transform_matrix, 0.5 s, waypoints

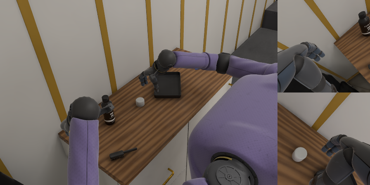R 608 -100 92, -1 -1 -100, 99 -16 -1, 68, tips 17 -1 105, 26 82 107, 7 82 107. L 504 357 224, 0 0 -100, -100 0 0, 83, tips 17 11 104, 26 -92 107, 7 -92 107. Camera -34 627 822, 55 -56 -62, -75 -65 -8
right matrix: 0.161 0.987 -0.013 0.608 0.987 -0.162 -0.006 -0.100 -0.008 -0.012 -1.000 0.092; gripper: 0.068; thumb: 0.017 -0.001 0.105; index: 0.026 0.082 0.107; middle: 0.007 0.082 0.107
left matrix: 0.001 -1.000 -0.002 0.504 -1.000 -0.001 -0.002 0.357 0.002 0.002 -1.000 0.224; gripper: 0.083; thumb: 0.017 0.011 0.104; index: 0.026 -0.092 0.107; middle: 0.007 -0.092 0.107

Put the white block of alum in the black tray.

right matrix: 0.179 0.984 -0.005 0.639 0.984 -0.179 0.001 -0.053 0.000 -0.005 -1.000 0.066
left matrix: 0.002 -1.000 -0.001 0.504 -1.000 -0.002 0.001 0.362 -0.001 0.001 -1.000 0.223
